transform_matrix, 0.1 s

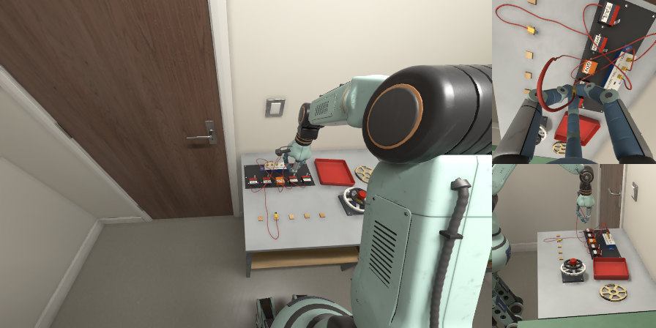R 495 -17 161, -1 6 -100, 97 -25 -2, 3, tips 0 -10 146, 9 5 146, -8 3 145. Base. Camera 51 205 688, 67 -4 -74, -6 -100 0
matrix: 0.255 0.967 -0.008 0.495 0.965 -0.254 0.064 -0.017 0.059 -0.024 -0.998 0.161; gripper: 0.003; thumb: 0.000 -0.010 0.146; index: 0.009 0.005 0.146; middle: -0.008 0.003 0.145
base: 0.000 0.000 0.000

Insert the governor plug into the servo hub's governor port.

matrix: 0.313 0.950 -0.003 0.544 0.947 -0.312 0.081 -0.020 0.076 -0.028 -0.997 0.161; gripper: 0.000; thumb: 0.000 -0.001 0.140; index: 0.003 -0.002 0.141; middle: -0.003 -0.002 0.142
